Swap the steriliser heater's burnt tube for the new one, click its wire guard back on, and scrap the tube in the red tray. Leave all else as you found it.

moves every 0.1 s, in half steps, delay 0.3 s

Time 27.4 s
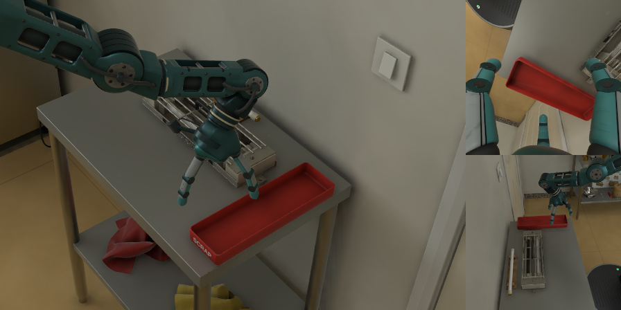C543 R501776525500600500578500563148t500416653i573542653m427542653e456696517

hold
R506500502500504497500t500506500i495497500m505497500
R513498506502512494500t500512500i490494500m510494500
R524498515505524488500i490494500m510494500
R533498520507536482500t500509500i491495500m509495500
R538496524511548481500t500506500i491495500m509495500
R538494526514556480500t500505500i491495500m509495500
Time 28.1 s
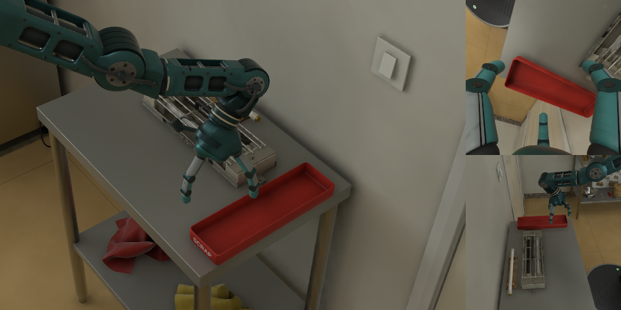C543 R503776526503600501581497558135t500424653i566538653m434538653e456696517

R534490528516562484500t500505500i491495500m509495500
R522490526519564490500t500507500i491495500m509495500
R511488525519566495500t500508500i490495500m510495500
R501488521517564501500t500508500i490494500m510494500
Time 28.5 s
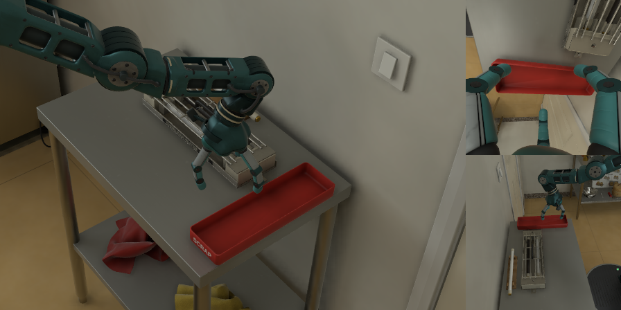C543 R511775531518598504595482526113t500433653i555532653m445532653e457695516

R495484519516564506500t500508500i490494500m510494500
R489482517514566509500t500508500i490494500m510494500
R483480514513566513500t500508500i490494500m510494500
R479478513510566516500t500508500i489494500m511494500
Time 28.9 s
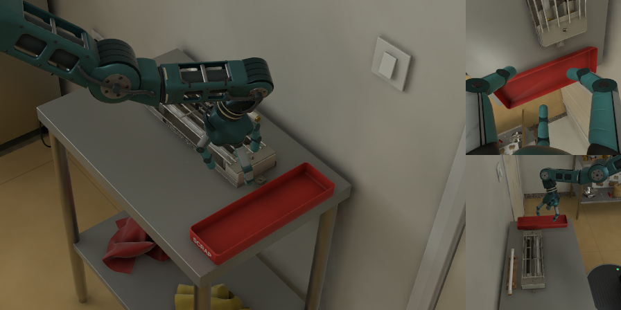C543 R513772537522597507594481472087t500443653i543525653m457525653e454700512

R477476512507564516500t500511500i489494500m511494500
R479474513504566517500t500512500i495497500m505497500
R481470513504566517500t500512500i495497500m505497500
R486468514502566517500t500512500
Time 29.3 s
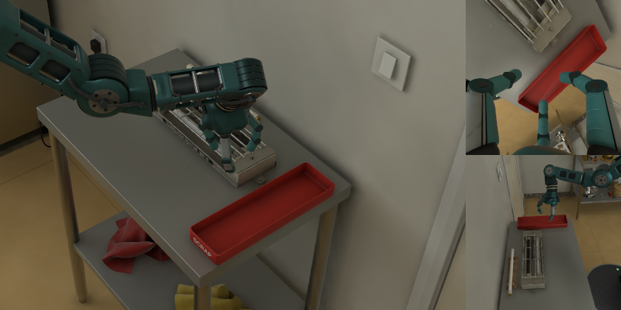C543 R509767540515599505572492431062t500453653i531518653m469518653e449706510

R492464516500566516500t500508498i487493496m513493496
R499460520500566513500t500502500i499499500m501499500
R508460522500562510500t500505498i496498498m504498498
R515462523499554507500t500501500i505503501m495503501
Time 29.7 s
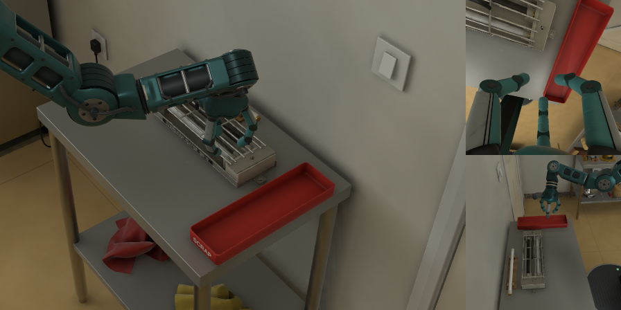C543 R506761543505600501533500406043t500468653i525514652m475514652e445710510

R517468520499542502500
R516476516500530500500t500499501
R509486510500518500500t500500501
R505494504500508500500
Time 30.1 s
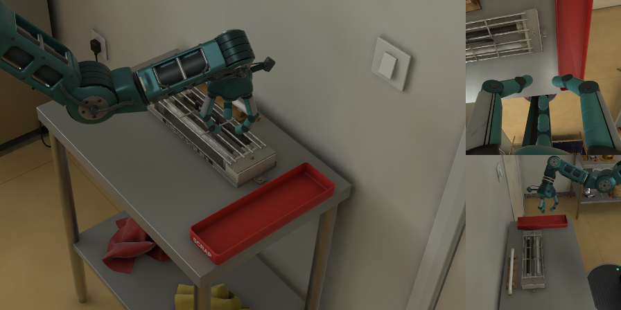C543 R507754547500600500498500400039t500470652i523513651m477513651e445710511

hold
hold
hold
B501500502
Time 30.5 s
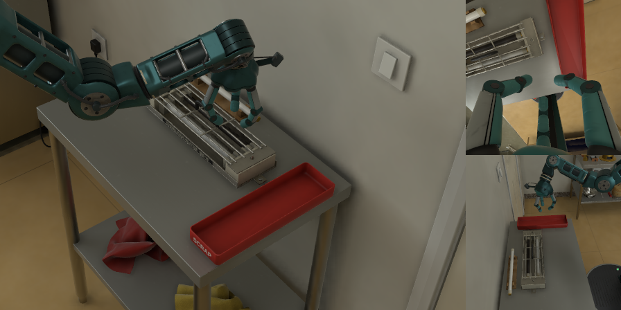C543 R509751548500600500487500401043t500470653i526515652m474515652e445709513

B505500511
B511500528
R502502504 B518501546
R501504508 B524501560
B527502566
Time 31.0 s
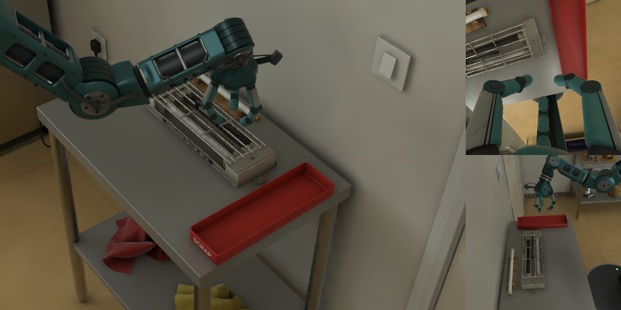C543 R508751553500600501490501401043t500470653i526515652m474515652e446709516

R500502506 B526502566
B523501559
B518501544
R498496494 B512500528
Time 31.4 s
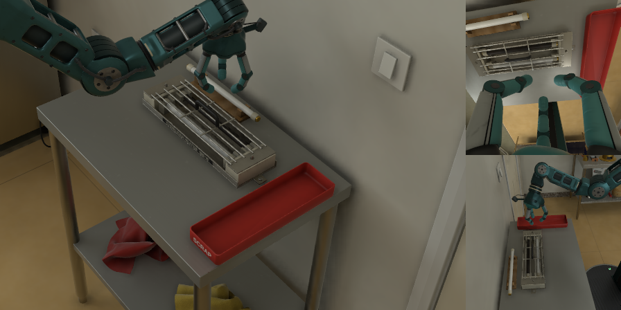C543 R502752581500600500506500400043t500470653i526515652m474515652e446709530

hold
R503498493
hold
hold
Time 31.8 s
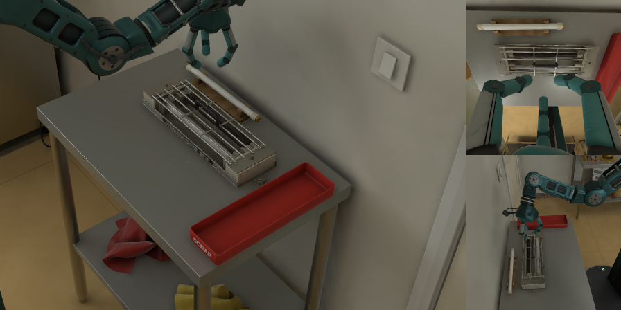C543 R495751600500600500517500402043t500470653i526515652m474515652e445709545

hold
hold
hold
hold
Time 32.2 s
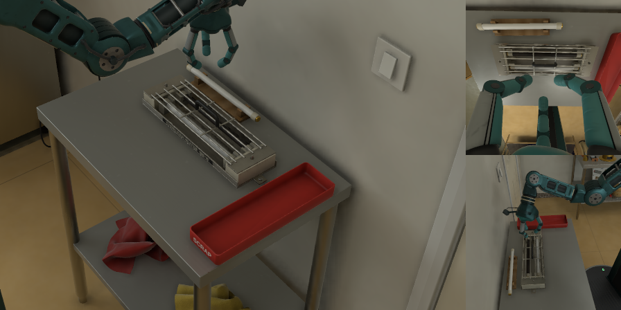C543 R496751598500600500517500401043t500470653i526515652m474515652e445709545

hold
hold
R500508500e500508500
R500524500e500524500
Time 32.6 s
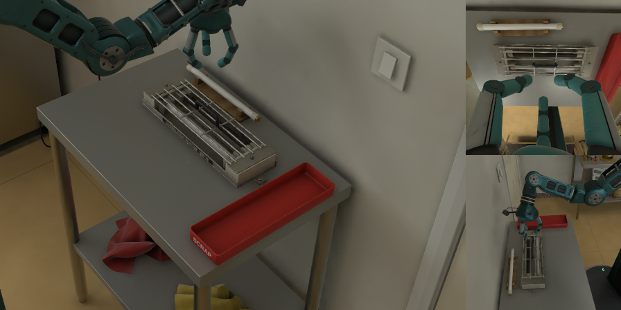C543 R496751598500600500517500401043t500470653i526515652m474515652e445709545

R500540500e500538500
R500552500e499544498
R500554500e499544498
R500548500e500544500
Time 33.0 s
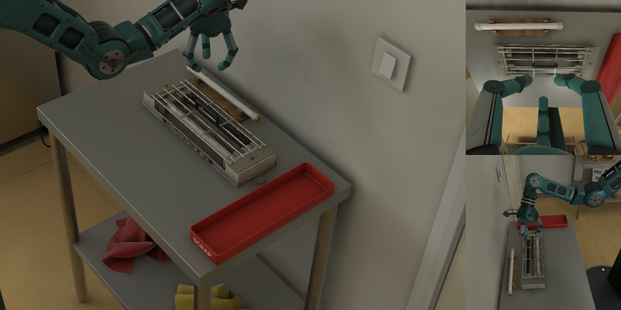C543 R496756598500600500517500401043t500470653i526515652m474515652e445713545

R500542500e500544500
R500542500e500544500
R500542500e500544500
R500542500e500544500
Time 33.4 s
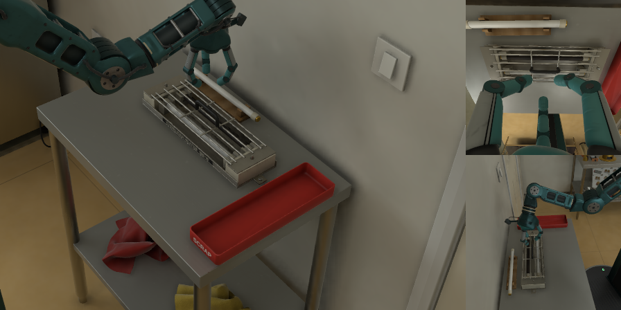C543 R496766598500600500517500401043t500470653i526515652m474515652e445722545

R500538500e501542502
R500526500e501538502
hold
hold
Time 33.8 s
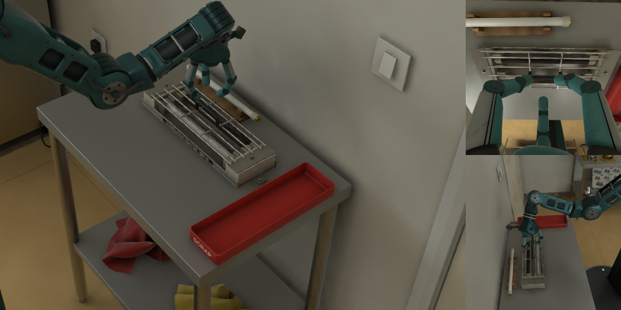C543 R496774598500600500517500401043t500470653i526515652m474515652e445729545

hold
hold
hold
R503522498500502500500
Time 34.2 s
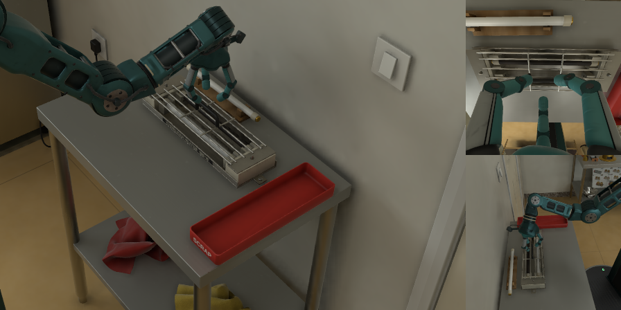C543 R496776598500600500517500401043t500470653i526515652m474515652e445734545

R506542494
R503554493500502500500
R501550497
R496542498
R494530494
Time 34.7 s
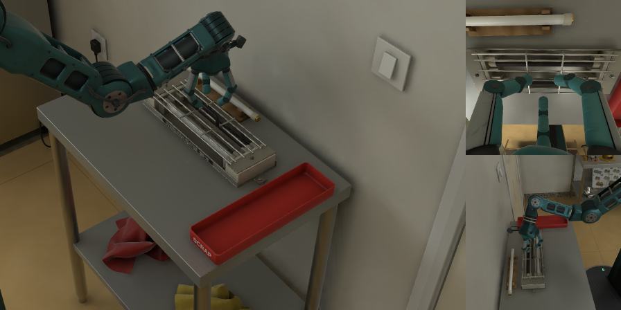C543 R497782598500600500516500401043t500470653i526515652m474515652e445735544

R494516494
R496506498
hold
hold
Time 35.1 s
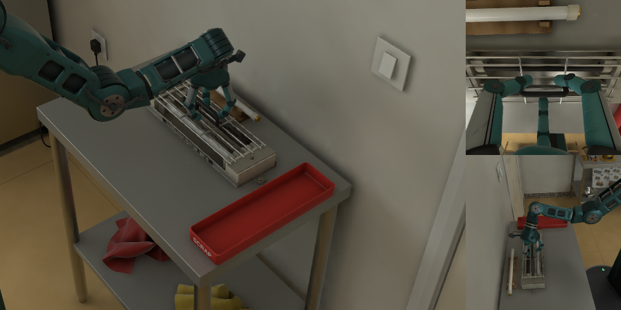C543 R496789597500600500516500401043t500470653i526515652m474515652e443736543

Rt500511500i491495501m509495501
Rt500513502i492495502m512493499
Rt500513501i492495501m515491495
Rt500512499i491495500m516491492
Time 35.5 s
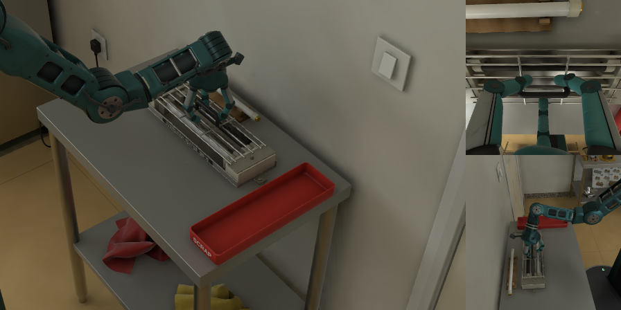C543 R496790597500600500516500401040t500472653i525514652m475514652e443736543

Ri490494498m515491492
Rt500507499i492495499m513492494
Rt500508498m511493494
Rt500509498m512493494
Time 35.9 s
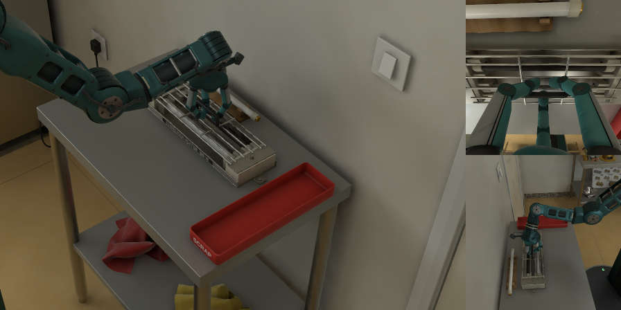C543 R496790597500600500516500401008t500487653i514508653m493504646e443736543

Rt500509496m512493492
Rt500509495m512493492
Rt500510493
Rt500510493
R501498497t500510492
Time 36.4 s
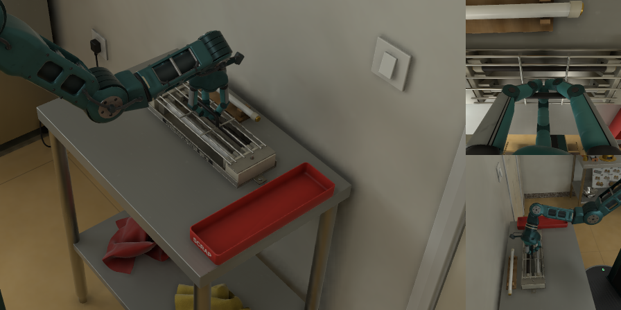C543 R495790597500600500516500401000t500489653i510506653m498501646e443736543

R502490499
R502484499500500500500t500511494
R500478500
R500474500t500512496
R499480498t500512498
R500484500t500512498
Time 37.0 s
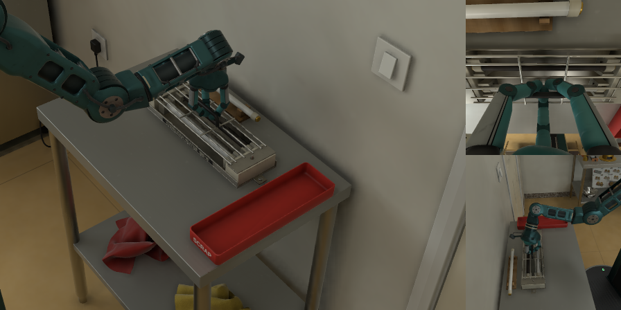C543 R496788597500600500515500401000t500490651i511506653m498501646e443736543

R501484502t500511498
R500480500t500510495
R499474498t500509493i498499499
R499470498t500506492i497498498
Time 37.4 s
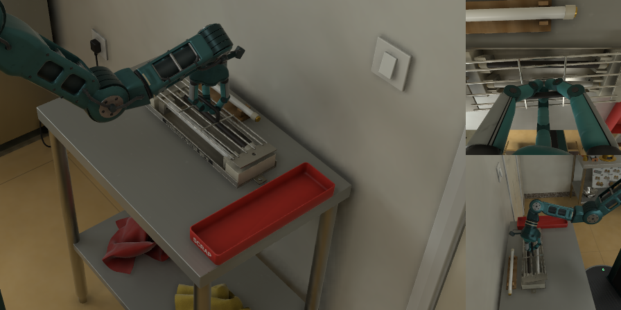C543 R496785597500600500515500401000t500491654i510506653m497502648e444736544

R498478501t500503493i496498498
Rt500503492
Rt500504494i496497498
Rt500506497i494497497
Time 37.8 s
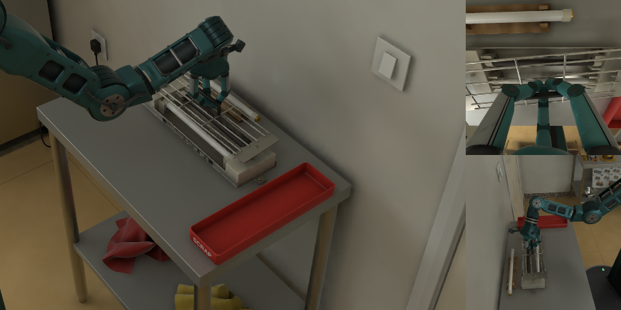C543 R496780597500600500515500401000t500490652i510506653m498501647e444735544

R496498498t500508501i493496496
R477498486500502500500t500512500i491495495
R451498472500504500500t500512500i490494495
R423498459500506500500t500513499i489494494
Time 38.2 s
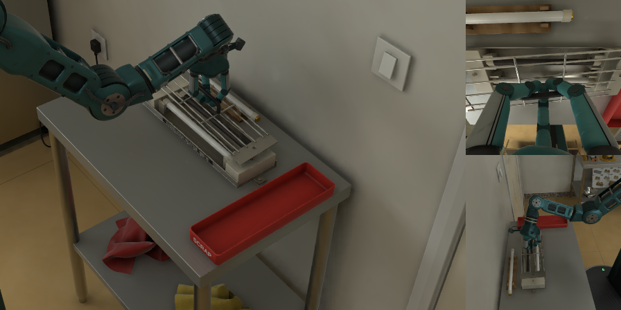C543 R495780597500600500515500401000t500489650i510506653m499500646e444735544

R406496451500506500500t500511498i489494495
R397498448498506501500t500510496
R397502448498506501500t500508493i495497498
R400504448t500499495i497498498
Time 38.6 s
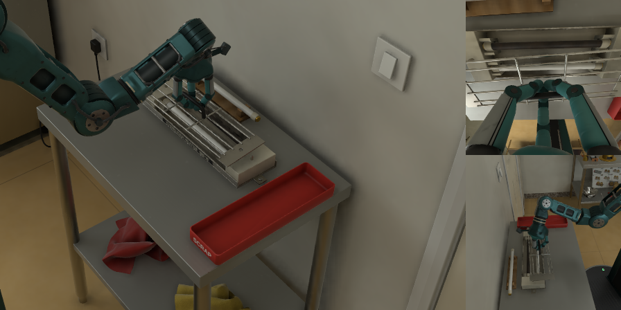C543 R484779591500600501512500401000t500491655i508505652m497502648e437742540

R401506450t500493496i498499498
R404512450t500493495i498499497
R409524454t500497495
R436548467t500502498i495497496
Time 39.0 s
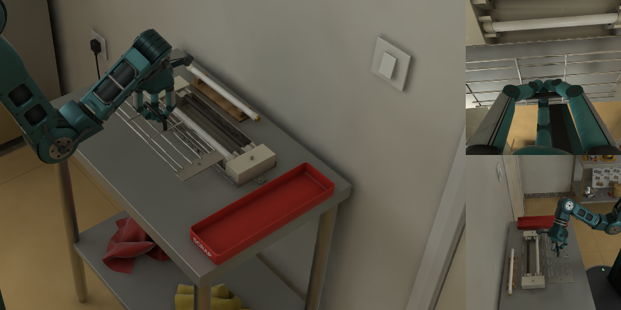C543 R461780579501600500509500400000t500488652i509505653m498501647e415753526

R468570483t500508502i493496496
R491574494t500509503i491495496
R499564498i489493495
R500548500t500506499i488493496
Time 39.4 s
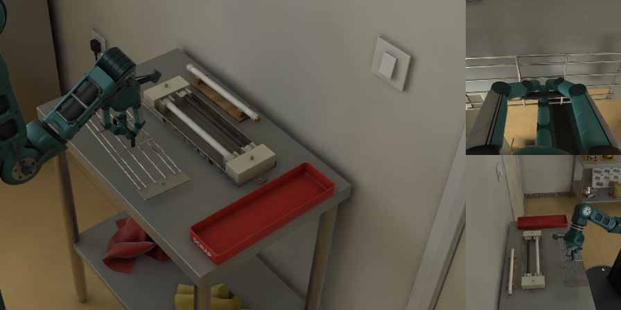C543 R448787572500600500509500400003t500485649i511507652m501499645e403755518

R500532500i489493497
R499514498i498499499
Ri496498497
Ri495497496
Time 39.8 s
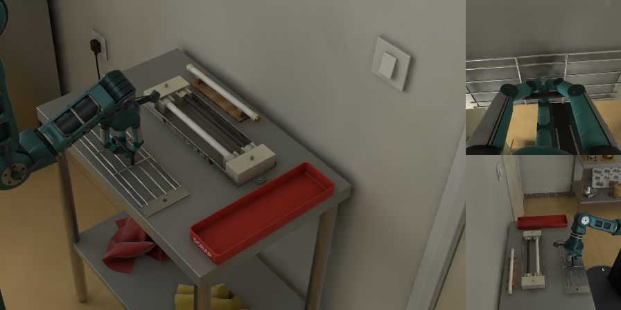C543 R447800572500600500509500400000t500488653i510506653m500500645e398756514

Ri494496495
R500500500t500499499i501500499m488507507
Rt500492499i506504499m483510507
Rt500485499i511506500m479512507
Rt500482499i513508500m481511503
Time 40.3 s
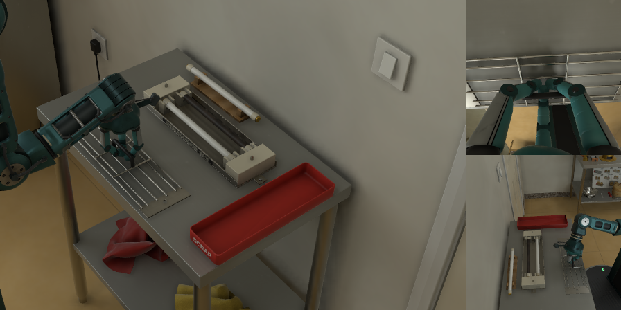C543 R447801571500600500509500400000t500488653i511506653m500500645e398756514

Rt500489500
Rt500496500
R501498502
R502484503t500501500
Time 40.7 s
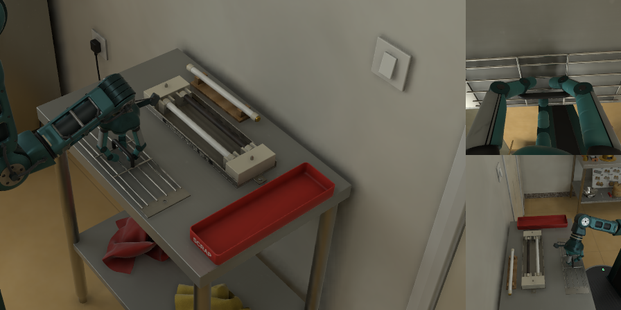C543 R447801571500600500509500400029t500475652i519511652m482511652e398756514

R505464504
R509438506
R518424510
R544438524
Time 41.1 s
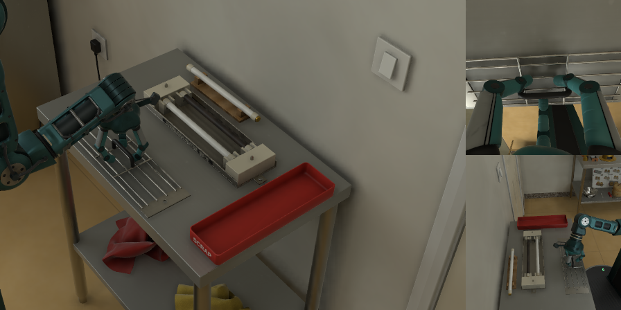C543 R447799572500600500509500400041t500471652i525514652m475514652e399756515

R573466539500498500500
R589486549
R595494551500496500500
R593496552500496500500
